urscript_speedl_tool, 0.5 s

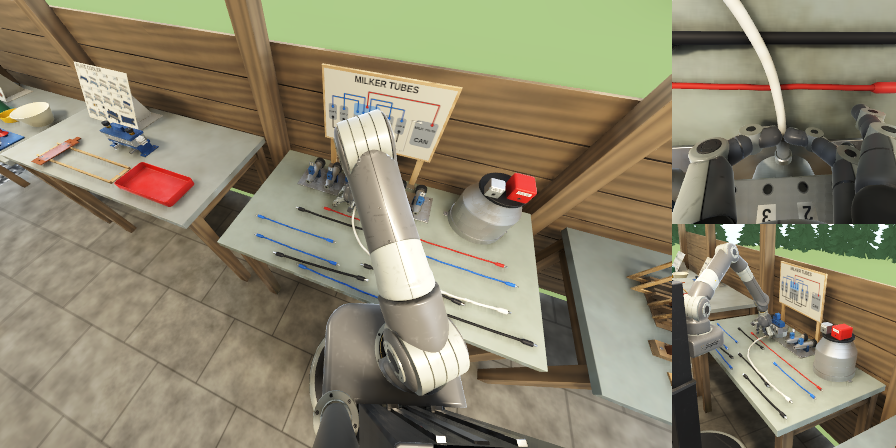R 93 838 666, 3 98 21, -91 -7 41, 1, tips 0 -15 158, 30 96 175, 0 10 161, -30 96 176. Base. Head 2 56. Camera 863, 0 83 56, 100 0 0

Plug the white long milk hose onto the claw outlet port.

speedl(in_tool([0.000, 0.000, 0.001, 0.00, 0.00, 0.00]), a=5)
rq_move(214)
set_thumb([0.000, -0.042, 0.015])
set_index([0.000, 0.043, -0.029])
set_middle([0.000, 0.065, 0.027])
set_ring([0.000, 0.039, -0.027])
set_base([-0.001, 0.000, 0.002])
set_head([0.00, 0.00])
